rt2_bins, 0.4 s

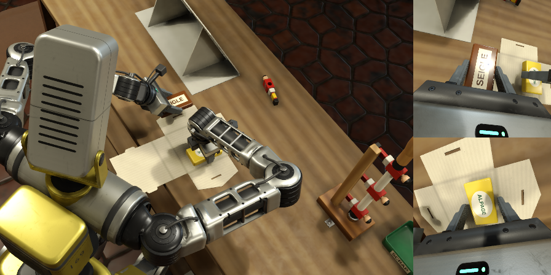R 444 -110 29, 20 1 -98, -48 -87 -10, 66. L 509 48 70, 61 -34 -72, -48 -88 1, 57. Base. Camera -257 -406 1284, 50 21 -84, 52 -85 10

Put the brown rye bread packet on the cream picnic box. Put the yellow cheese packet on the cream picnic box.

0 117 114 151 145 105 123 101 109 72 111 128 128 128 146 128 128 128
